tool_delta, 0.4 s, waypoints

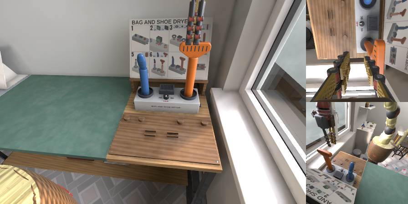R 129 168 532, 1 100 1, 12 -1 99, 32. Base. Camera 517, -3 66 75, 100 5 0

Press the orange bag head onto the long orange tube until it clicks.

R530421493501500500500 B500500500
